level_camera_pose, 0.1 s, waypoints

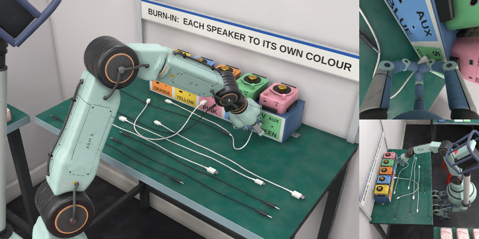R 246 780 1161, 47 77 42, 88 -42 -22, 0, tips 0 -9 133, 5 3 131, -8 5 133. Base. Camera 828, 0 54 84, 100 -1 0
R561695540547577542588458478000t500500500i500500500m500500500 B500500500

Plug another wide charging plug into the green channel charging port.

R562695541547577542588458478000t500513490i486492487m517490484
